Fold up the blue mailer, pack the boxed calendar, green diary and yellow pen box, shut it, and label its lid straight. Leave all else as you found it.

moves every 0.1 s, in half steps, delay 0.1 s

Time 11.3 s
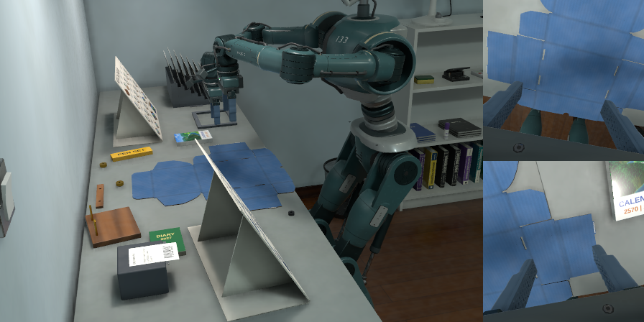C524 R468675721500600500480500598067e508609785 L484649658499600500481500598100e531594599

R468558494501500502460 L513598500
R470560493501500502460 L513600500
R468560494498500501460 L513600500
R468558494498500501464 L516600501499500498500
R471554495e490520467 L514598502e500544507
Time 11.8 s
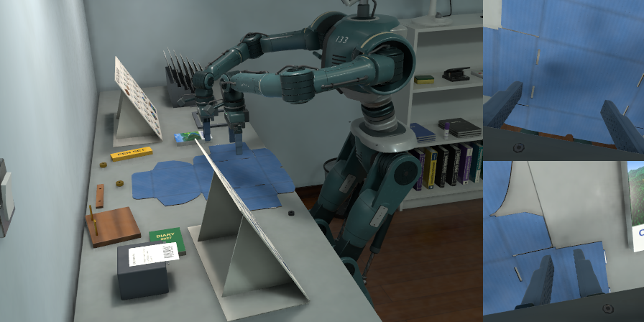C524 R460692719501600500479500598022e505617778 L488677658500600500481500598100e531607598

R476548495 L513592500e500540507
R481540495 L510584500e504542505
R489532496 L507568500e502532506
R493524498 L504552499
R497518500 L502540499
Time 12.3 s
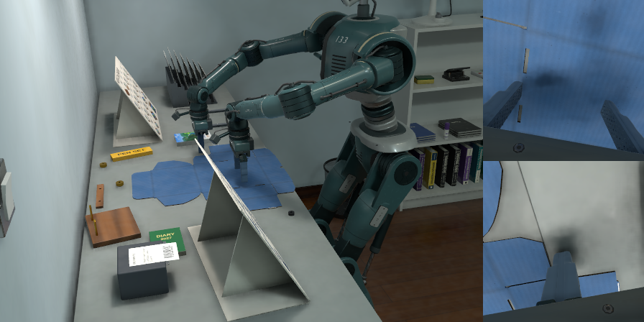C524 R455703718500600500479500598000e504623770 L491699658500600500481500598100e531618600

R500512497 L500530500
R500512497 L500524500
L500528500
R500514497
hold
hold
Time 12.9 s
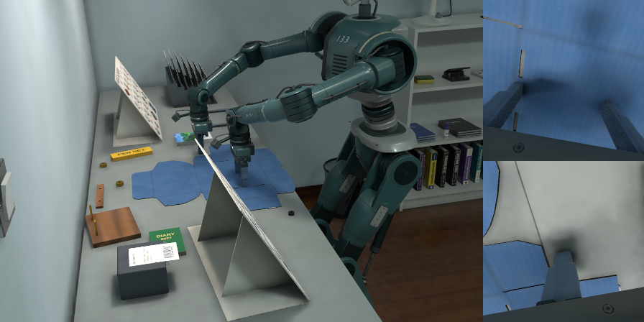C524 R455704718499600500479500598000e504624769 L491702658499600500481499598099e531621601

R500506497
R501500494
hold
R500500493
R498502491
R499502488
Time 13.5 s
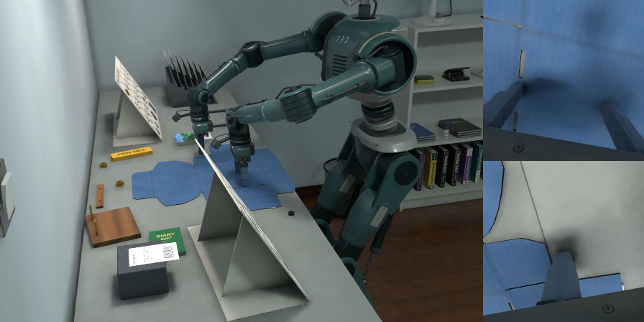C524 R455704717500600500479500598000e504624769 L491702658500600501481499598099e531621601

R500502487
R500500487
R500494490
R500486490
R500478487499498498500
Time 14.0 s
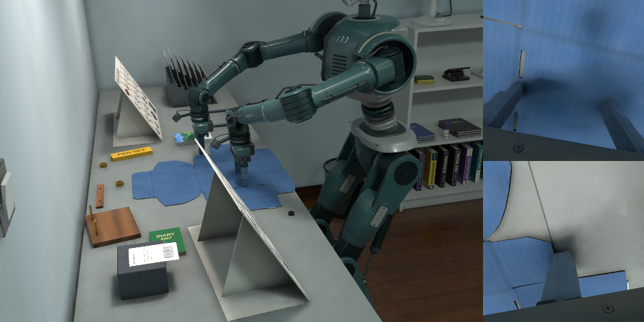C524 R455703715499600501480499598000e503624768 L491702658500600501481499598099e531621601

R500476487
R502474483
R503470480
R503468475
R504470469
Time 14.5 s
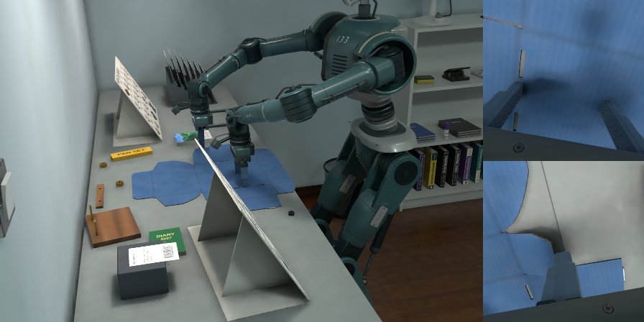C524 R456695713499600501479499598000e503620768 L491702658500600501481499598099e532621601

R506474462
R509480456e493486478
R510490447e493488470
R512504440
R512520440
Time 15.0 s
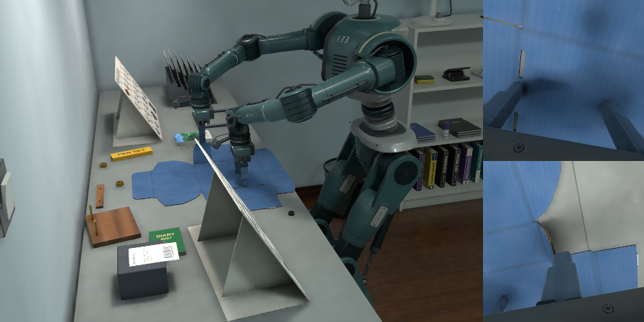C524 R458687702499600500479499598000e501616763 L491702658499600500481499598099e531621601

R511534446
R510548454
R506540455
R505534464
R504538469
